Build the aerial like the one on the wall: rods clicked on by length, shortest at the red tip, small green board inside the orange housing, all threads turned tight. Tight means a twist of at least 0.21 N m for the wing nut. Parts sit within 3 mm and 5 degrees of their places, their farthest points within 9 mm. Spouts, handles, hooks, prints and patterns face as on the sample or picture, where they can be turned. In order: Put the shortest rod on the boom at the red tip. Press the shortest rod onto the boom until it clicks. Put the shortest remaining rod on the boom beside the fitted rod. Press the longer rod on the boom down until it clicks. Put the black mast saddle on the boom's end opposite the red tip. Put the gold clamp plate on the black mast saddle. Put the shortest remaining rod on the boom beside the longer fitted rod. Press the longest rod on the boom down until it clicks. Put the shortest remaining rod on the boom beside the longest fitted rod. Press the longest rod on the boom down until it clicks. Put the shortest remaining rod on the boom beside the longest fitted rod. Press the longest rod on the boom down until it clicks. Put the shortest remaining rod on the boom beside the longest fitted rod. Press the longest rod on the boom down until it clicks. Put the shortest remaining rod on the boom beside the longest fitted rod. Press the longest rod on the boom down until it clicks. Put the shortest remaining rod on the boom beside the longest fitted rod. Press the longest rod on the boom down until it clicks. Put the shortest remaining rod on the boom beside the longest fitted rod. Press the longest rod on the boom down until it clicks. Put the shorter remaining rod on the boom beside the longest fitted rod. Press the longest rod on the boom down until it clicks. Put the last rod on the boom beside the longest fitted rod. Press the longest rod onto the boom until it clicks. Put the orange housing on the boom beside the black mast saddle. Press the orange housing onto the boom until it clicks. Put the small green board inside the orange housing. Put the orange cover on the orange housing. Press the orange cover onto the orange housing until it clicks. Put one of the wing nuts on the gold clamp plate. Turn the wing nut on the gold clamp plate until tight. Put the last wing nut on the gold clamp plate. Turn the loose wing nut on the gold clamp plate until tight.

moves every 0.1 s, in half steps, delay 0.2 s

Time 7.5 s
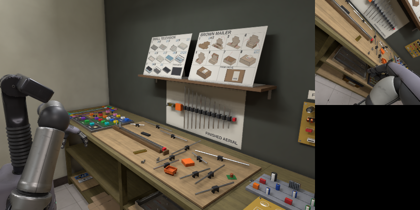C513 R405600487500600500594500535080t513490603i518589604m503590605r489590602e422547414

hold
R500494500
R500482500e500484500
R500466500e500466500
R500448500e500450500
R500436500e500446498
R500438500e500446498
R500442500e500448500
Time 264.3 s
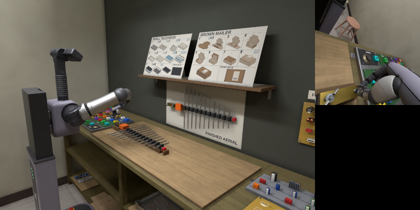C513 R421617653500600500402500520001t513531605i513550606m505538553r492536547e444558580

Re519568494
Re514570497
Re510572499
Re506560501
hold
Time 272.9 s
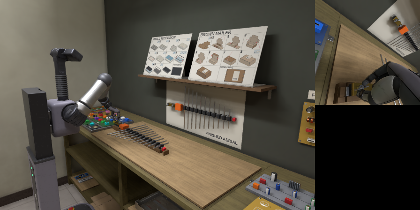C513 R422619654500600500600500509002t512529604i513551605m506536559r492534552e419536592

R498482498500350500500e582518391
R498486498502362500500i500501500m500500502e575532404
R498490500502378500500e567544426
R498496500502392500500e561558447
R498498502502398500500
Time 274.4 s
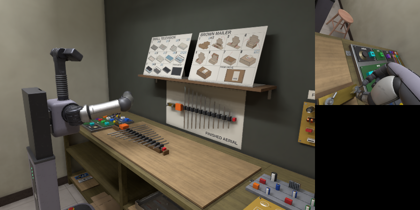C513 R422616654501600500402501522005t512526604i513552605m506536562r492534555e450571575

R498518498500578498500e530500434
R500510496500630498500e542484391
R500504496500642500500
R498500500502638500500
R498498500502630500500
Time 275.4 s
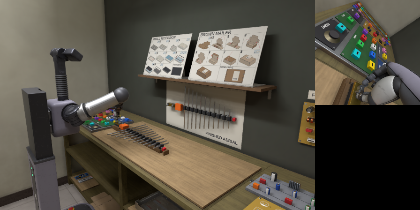C513 R422620654501600500473500596006t511525605i513553605m506536562r492534555e448554564

R498498500500590502500t503501500
R498498502500596500500
R498498502500614500500
R498498502500632500500i500498500
R498498502502646498500t502501499
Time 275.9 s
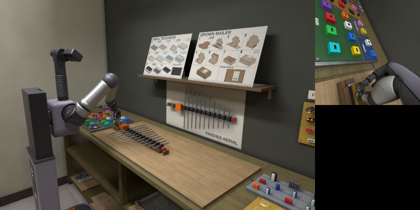C513 R422620653500600499539501592006t513526605i513553606m506536562r492534555e432534571

R498500502502650498500e423502595
R498500502502650498500e439524593
R498500500500636500500i500499499e463538579
R496500500500590500500
R496498500500544502500
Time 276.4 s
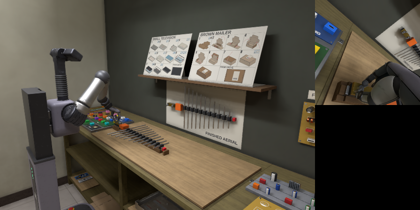C513 R422620654500600500600500510006t513525604i513552606m506536562r492534555e416532589

hold
hold
R498498500500500500500t501501500
R498498500500484500500
R500494500500440500500e521482466
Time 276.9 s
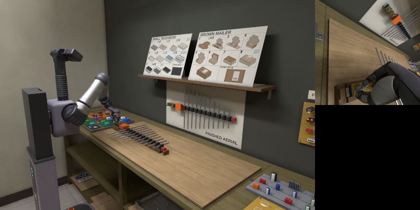C513 R421620653500600500598500481006t513526604i513553605m506536562r492534555e413536596

R500490500500394500500
R500484500500364500500e560474409
R498482498500354500500t499500500i500501500e576488396
R496480498500352500500e586506391
R498482498500356500500e585524399
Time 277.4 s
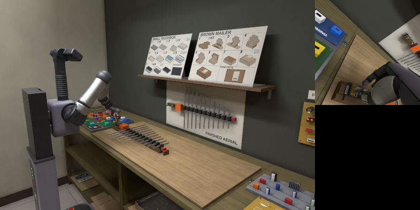C513 R422618654500600499591501541005t514527604i513552605m506536562r492534555e418532587

R498488498502372500500e576536419
R500494500502388500500e570550438
R498498502502398500500e575572453
R500498504502402498500e580600463
R500500502502400498500
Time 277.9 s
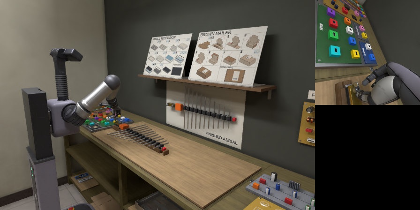C513 R421616653500600499517501598005t513527604i513552605m506536562r492534555e436536567

R502500500500398498500
R500500500500388500500
R498498500500378500500
R496500500500366500500e508584571
R496500500502356500500
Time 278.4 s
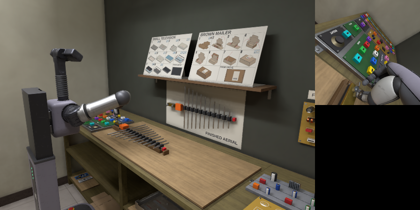C513 R422616653500600499444501583005t513527604i513552605m506536562r492534555e450559563

R496506502502350500500
R496514502502356502500e455538616
R496520500500430500500e477524558
R498522500500526500500e512512479
R500516496500606498500e538490413
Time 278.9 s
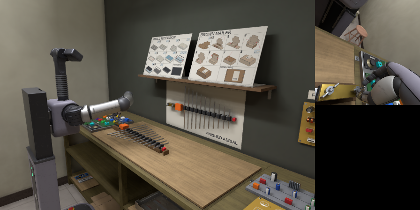C513 R421617654499600501400500494005t513527604i513552605m506536562r492534555e447572582

R500508496500640498500e538470391
R498502498500642500500
R498500500502636500500
R498498500502624502500e489412443
R496496500502610502500e477408468
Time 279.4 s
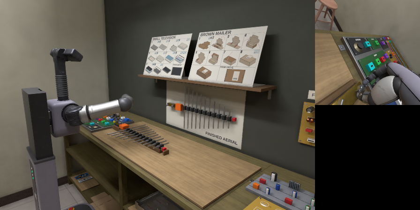C513 R422620654501600499423501564006t512526604i513553605m506536562r492534555e451570570

R496498500502600502500t502499501
R496498502502596502500e449400511
R498498500502596500500i499499500
R498498500500594500500i499498501
R498498500500598500500t502501500
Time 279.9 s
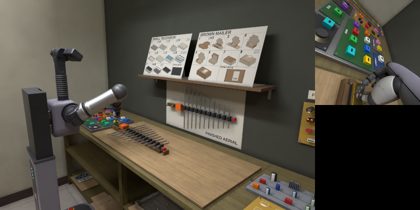C513 R422620653500600500493500600007t512525605i513553605m506536562r492534555e446550564

R498498502500614500500
R500498502502632500500t502501499
R500498502502644500500i500498499
R500498502502650500500
R498500500500650498500i500499499e429510598
